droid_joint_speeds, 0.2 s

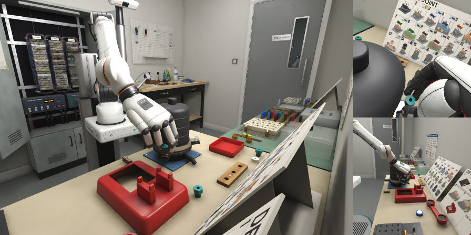R joints 16 17 107 37 43 -65, 658 -33 91, -5 27 -96, 99 14 -1, 20, tips 21 46 177, 34 87 178, 9 88 178, -14 57 94, -30 56 85. Torso joints 465. Base. Camera 1122 -361 361, -74 61 -29, 63 77 1

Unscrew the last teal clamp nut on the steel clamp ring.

[-0.15, -0.21, 0.27, -0.14, -0.65, 1.05, 0.87, 0.003, 0.005, -0.005, -0.004, 0.004, -0.004, 0.003, 0.004, -0.003, 0.000, 0.000, 0.000, 0.000, 0.000, 0.000, 0.000, 0.000, 0.000, 0.00]
